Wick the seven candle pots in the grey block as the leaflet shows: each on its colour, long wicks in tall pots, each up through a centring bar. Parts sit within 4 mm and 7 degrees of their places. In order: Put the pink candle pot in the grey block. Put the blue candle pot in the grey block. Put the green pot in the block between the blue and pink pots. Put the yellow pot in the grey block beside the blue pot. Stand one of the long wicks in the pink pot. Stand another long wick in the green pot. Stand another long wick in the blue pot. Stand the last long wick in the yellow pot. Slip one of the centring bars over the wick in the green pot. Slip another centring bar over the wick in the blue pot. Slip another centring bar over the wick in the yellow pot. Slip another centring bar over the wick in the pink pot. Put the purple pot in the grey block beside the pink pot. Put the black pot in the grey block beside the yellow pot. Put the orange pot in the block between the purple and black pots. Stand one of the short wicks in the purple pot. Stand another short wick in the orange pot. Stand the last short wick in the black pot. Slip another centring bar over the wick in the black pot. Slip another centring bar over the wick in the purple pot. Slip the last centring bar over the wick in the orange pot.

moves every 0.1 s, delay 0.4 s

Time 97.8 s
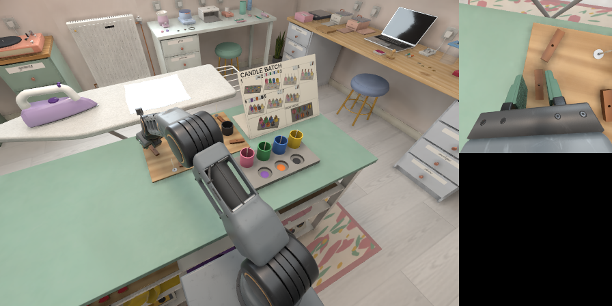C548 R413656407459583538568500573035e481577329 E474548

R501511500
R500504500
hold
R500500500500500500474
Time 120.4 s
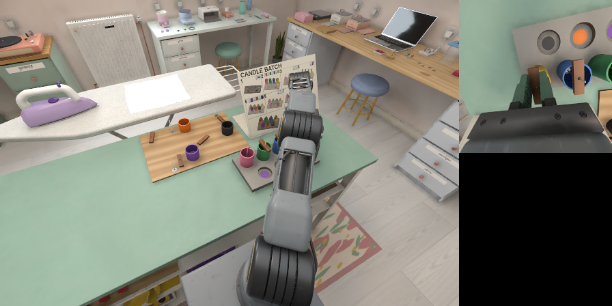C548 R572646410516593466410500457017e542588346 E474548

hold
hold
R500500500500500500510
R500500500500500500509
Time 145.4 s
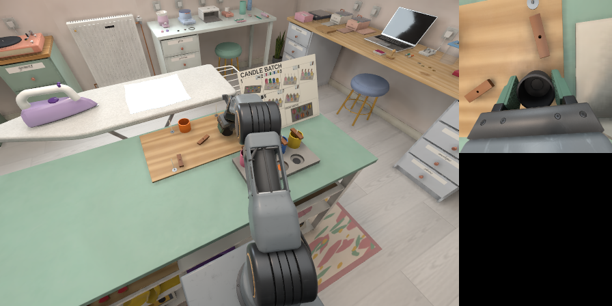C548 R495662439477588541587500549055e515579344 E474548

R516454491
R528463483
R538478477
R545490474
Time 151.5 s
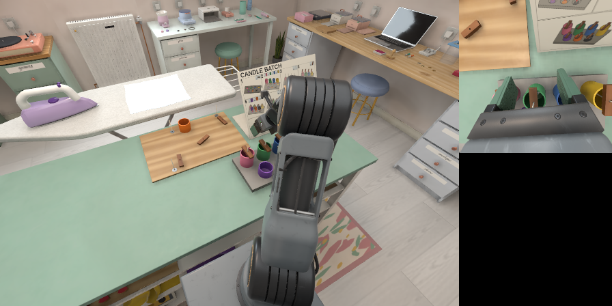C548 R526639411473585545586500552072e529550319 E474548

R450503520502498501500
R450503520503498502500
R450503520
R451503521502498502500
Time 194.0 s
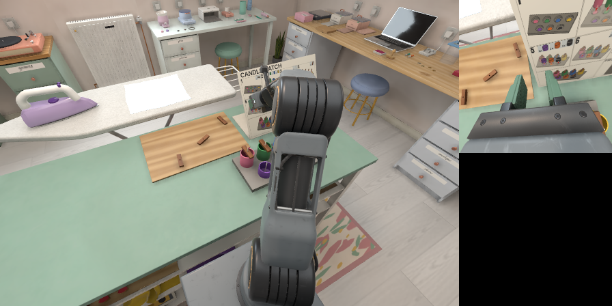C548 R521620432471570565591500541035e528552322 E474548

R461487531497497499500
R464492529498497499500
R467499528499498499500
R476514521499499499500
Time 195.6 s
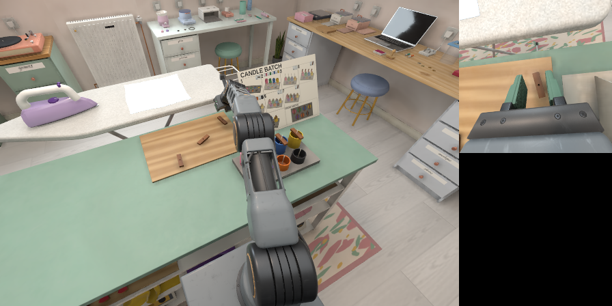C548 R489651459470577557588500547035e514592349 E474548

hold
hold
R499509500
R499517499500499500500
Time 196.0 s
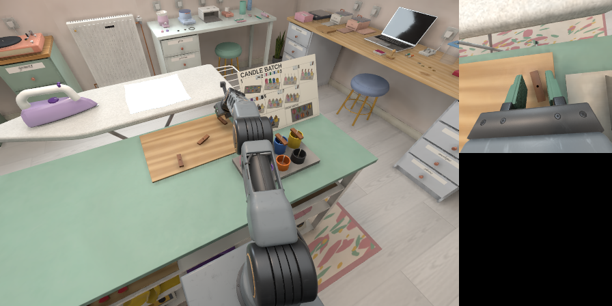C548 R489656459470576557588500547035e514594350 E474548

R499521499
R500518500
R500511500
hold
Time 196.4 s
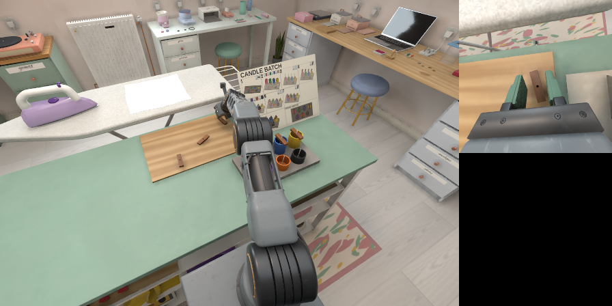C548 R489659459469577557588500548035e514596351 E474548

hold
R500500500500500500473
hold
hold
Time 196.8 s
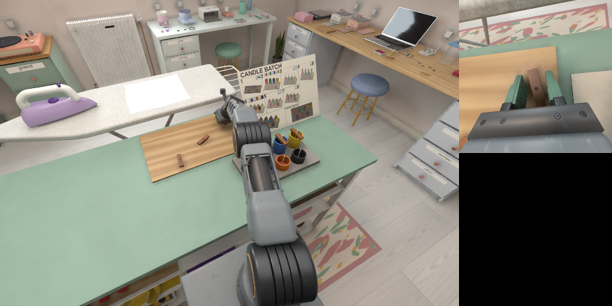C548 R489665459469576557588500548035e514599351 E474548

hold
hold
hold
hold
hold
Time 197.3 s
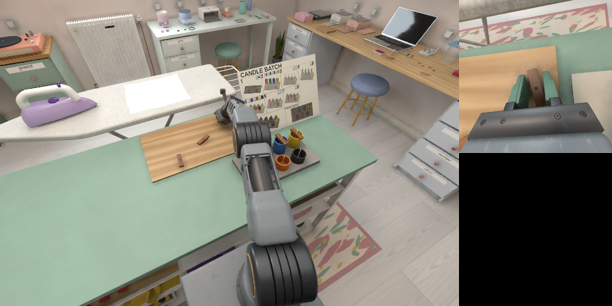C548 R489665459469576557588500548019e514599351 E474548

R500486500
R500472500
R500457500
R500449500
R500443501
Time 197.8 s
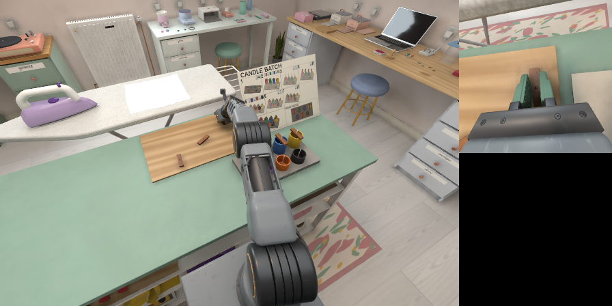C548 R489663459469576557588500548017e514598351 E474548

R500444500
R500444499
R501445496
R508449491
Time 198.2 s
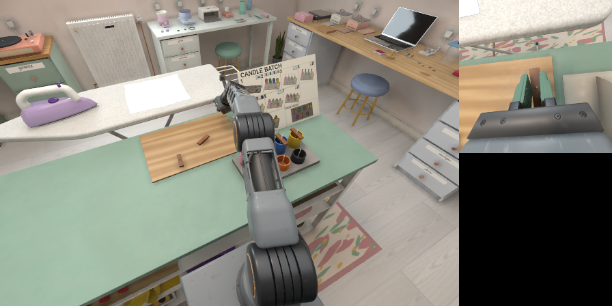C548 R489642459469576557588500548017e514588348 E474548

R516458485
R528478476500501500500
R538498469
R544508465499501500500
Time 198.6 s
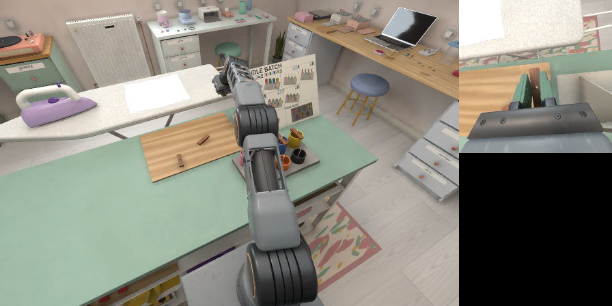C548 R490619457469576557588500548017e515579344 E474548

R544510465499501500500
R543510466
R543510466499501500500
R544510466
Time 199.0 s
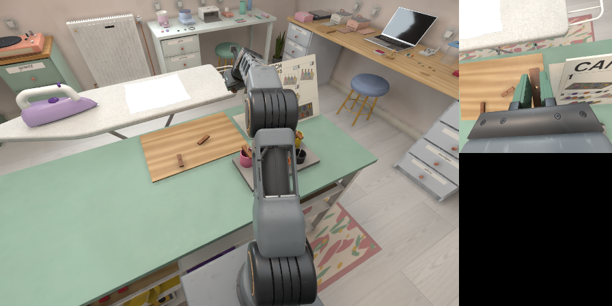C548 R505614445470576557588500547017e522562333 E474548

R543510466
R543510466500501500500
R544510466
R545510466
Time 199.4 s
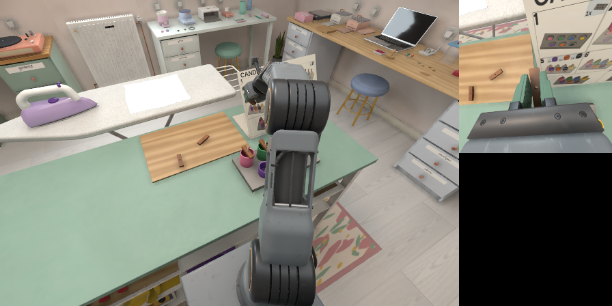C548 R523619430471576557589500545017e529552322 E474548

R545510466499501500500
R544510466
R543510467
R543512467500501500500
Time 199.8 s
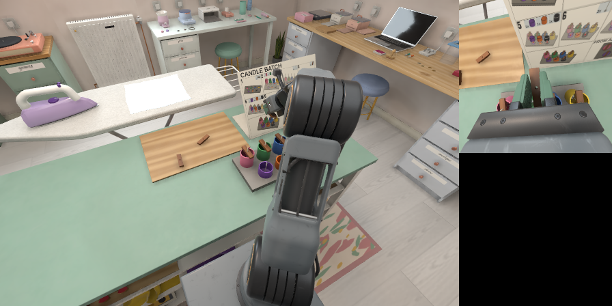C548 R542623415471576558590500544017e535548313 E474548

R540515469
R528526478
R515537489
R506538496
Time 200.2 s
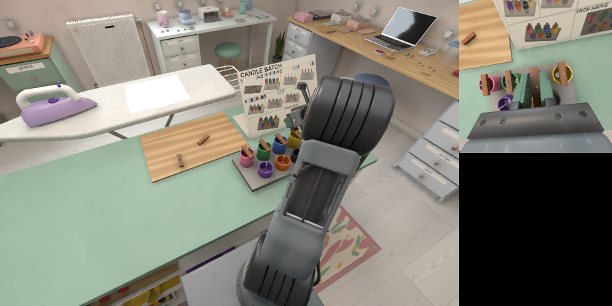C548 R563628398472576559590500543017e541546307 E474548

R501529499
R499516500
hold
hold
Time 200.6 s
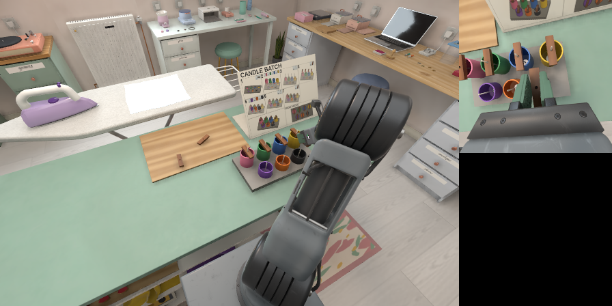C548 R569641394472576558590500543017e547549310 E474548

hold
R500500500
hold
hold
R500502500
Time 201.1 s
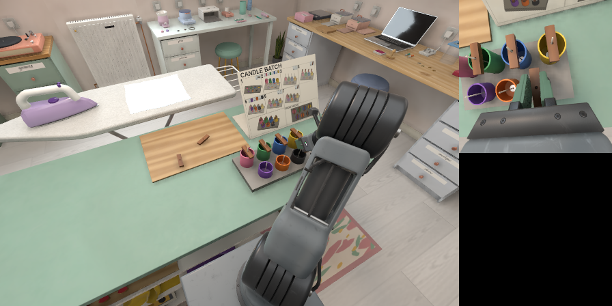C548 R569645394473576558590500543017e548551312 E474548

R501505499
R501507499
R500508500
R499510500
R500513500
R500514500
R500512500
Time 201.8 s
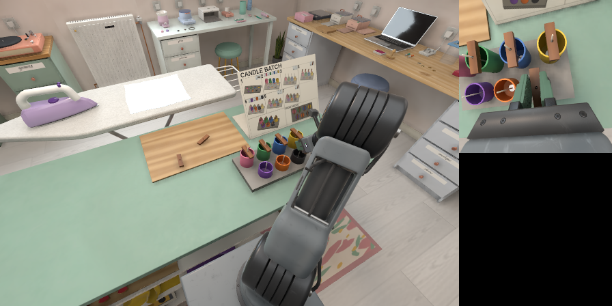C548 R569647394472576559590500543017e549552313 E474548

R500509500
R500507500
hold
hold
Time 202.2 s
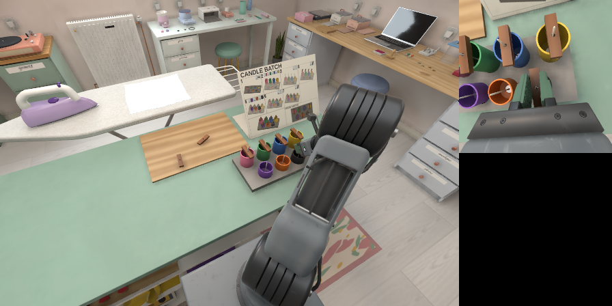C548 R569652394472576558590500543017e551554316 E474548

hold
R499503500
hold
R499503499
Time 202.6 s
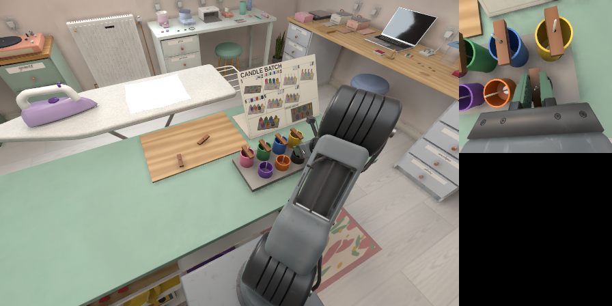C548 R569654394473576559590499543017e551554317 E474548

R500503499
R501503500
hold
R500503500
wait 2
R499503500499500500510
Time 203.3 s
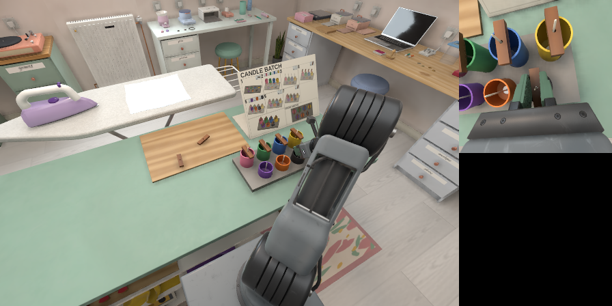C548 R569654394473576559590500543017e551555317 E474548

R499503500499500500509
hold
hold
R500500500
hold
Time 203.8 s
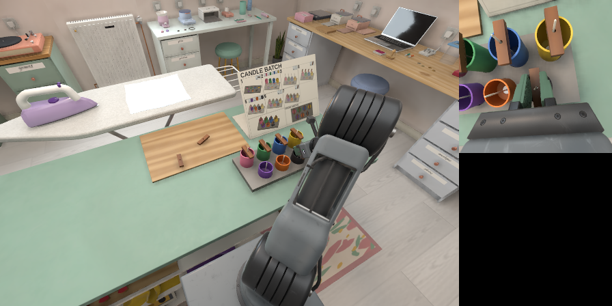C548 R569654394473577558590500543017e551554317 E474548

hold
R499500500
hold
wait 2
R500489500
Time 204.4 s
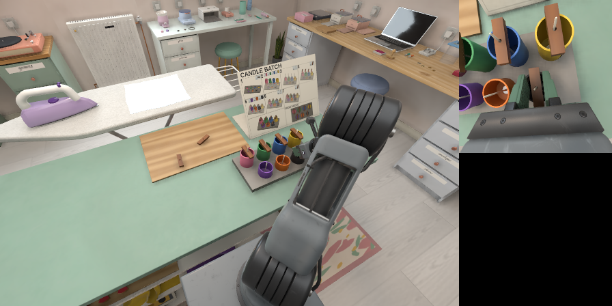C548 R569655394473577558590500543026e551555317 E474548

R499477500500500500506
R495463500500497500500
R488457500499492500500
R474463499499482499500
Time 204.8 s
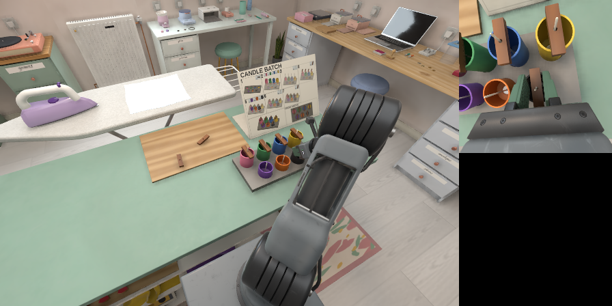C548 R569653394473577558590500543026e550554316 E474548

R459476497498472498500
R451490497497467498500
R449499497497466498500
R449503496498465498500
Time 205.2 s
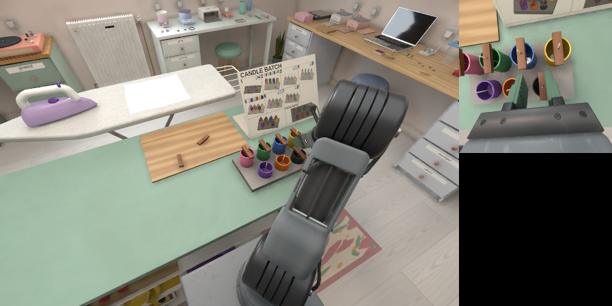C548 R563637393466577553584500554032e545548310 E474548

R449505496498464498500
R449504496499465497500
R451504496499465497500
R451504496500465497500
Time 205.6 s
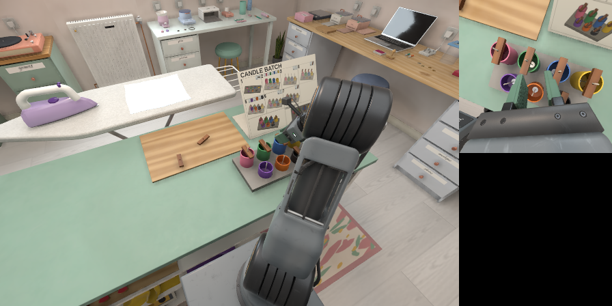C548 R542635392449581529548500588032e539548313 E474548

R452505496500466497500
R452504496500466497500
R453504496501466497500
R453504497502466497500
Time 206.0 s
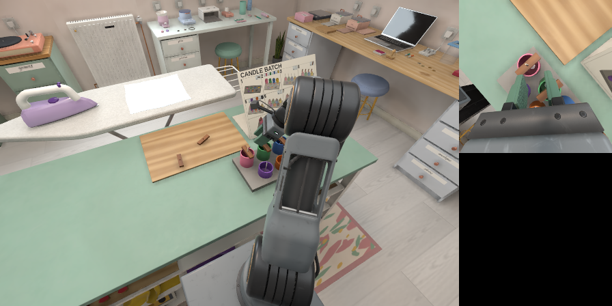C548 R520637390446584499498500600032e532551320 E474548

R453504497502466498500
R454504498502466498500
R454504498502466498500
R454504498502466498500
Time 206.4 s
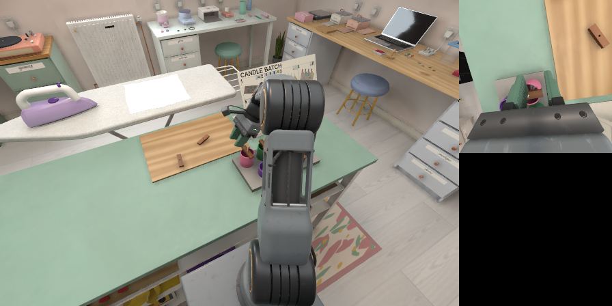C548 R500639389458587475449500586032e522556327 E474548

R454504499503466499500
R454504500503465499500
R454504500504465499500
R454507500504466500500
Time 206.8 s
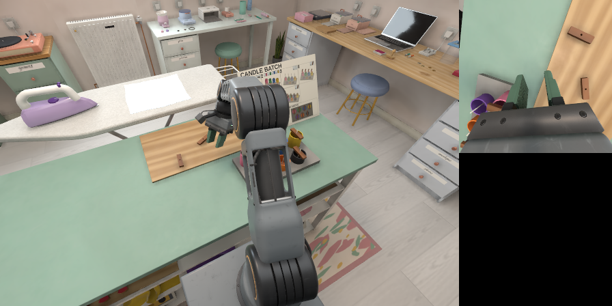C548 R480640388478589460413500550032e509563332 E474548

R456511500503468501500
R463522500502473501500
R472531500502480501500
R485532500502489501500
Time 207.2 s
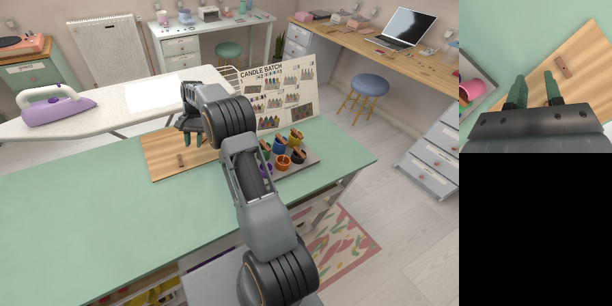C548 R460642388501592460400500500032e495573335 E474548

R495526501501496500500
R500515501500499500500
hold
hold
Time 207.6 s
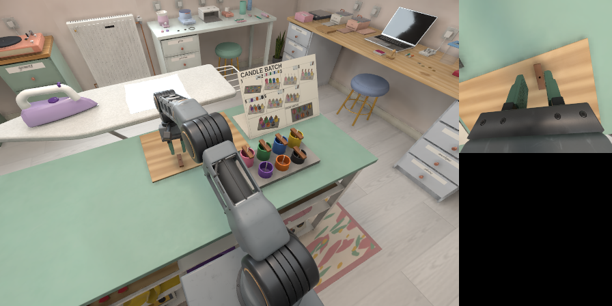C548 R447653388512593464405500469032e485584337 E474548

R500500500
hold
hold
hold
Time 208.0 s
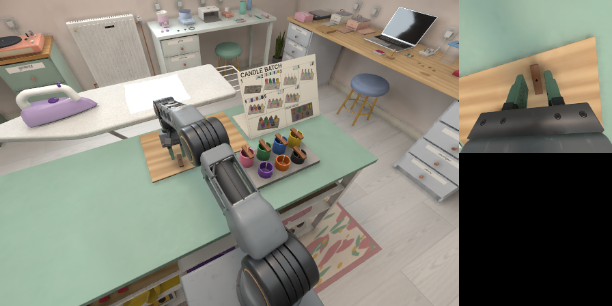C548 R447657388512593464405500468032e484587337 E474548

R501508500
R502517500
R501521500
R500518500
R500511499
R500504500
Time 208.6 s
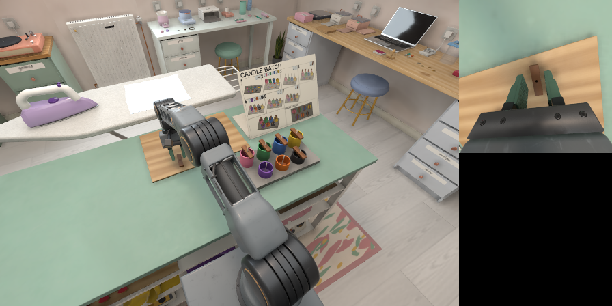C548 R447661388512593464405500468032e484588338 E474548

hold
R500500500500500500476
hold
hold
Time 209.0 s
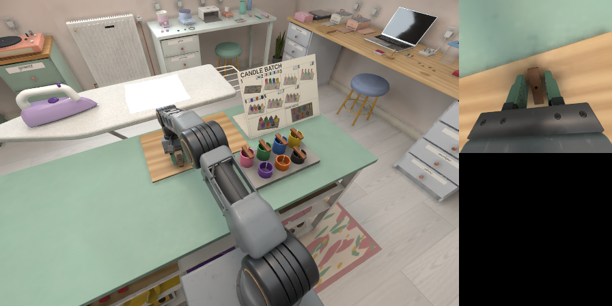C548 R447666388512593464405500468032e484591339 E474548

hold
hold
hold
hold
hold
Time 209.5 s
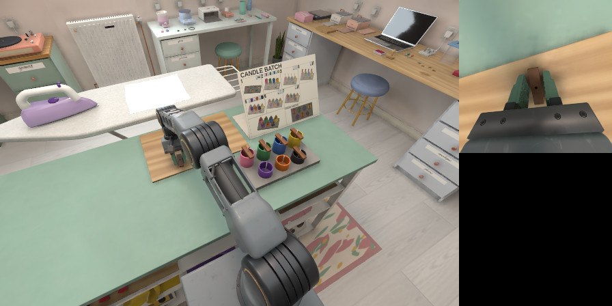C548 R447666388512593464405500468019e484591339 E474548

R501487500
R505475499
R520469497
R537472493500499500500
R548477491500498500500
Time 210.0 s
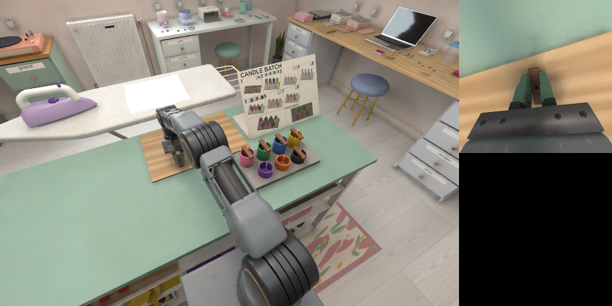C548 R448664388512593464405500468017e484590338 E474548

R552482490500497500500
R553485490499497500500
R553486490499497499500
R553486490
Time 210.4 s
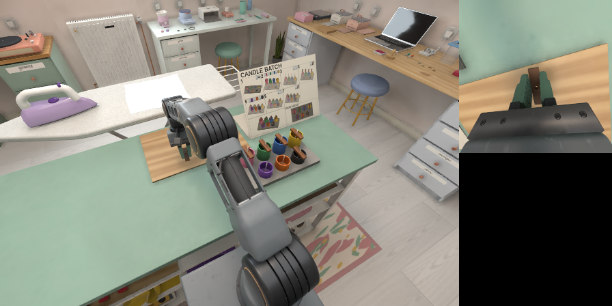C548 R461653385512593465406500467017e492574334 E474548

R552486490500498499500
R553486490500497500500
R553486490
R554486491499498500500
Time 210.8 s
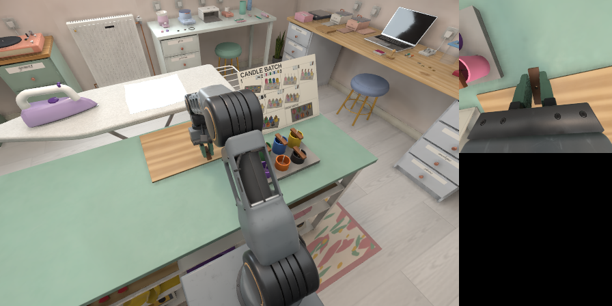C548 R484647381514593465407500464017e503561328 E474548

R554486491499497499500
R553486491500497499500
R552488491500498500500
R549499491500498500500
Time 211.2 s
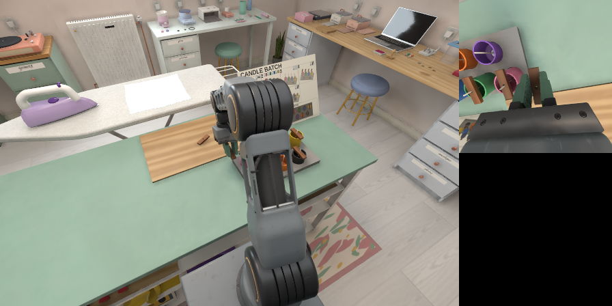C548 R506641377514593466408499461017e514553322 E474548

R542512492
R526520495
R511522499500499499500
R501516500
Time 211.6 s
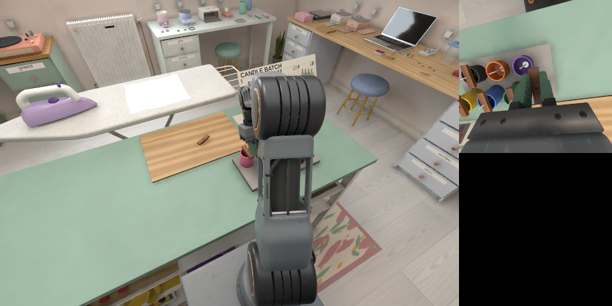C548 R528637373515593467409500458017e522548316 E474548

R499506500
R500500500
hold
hold
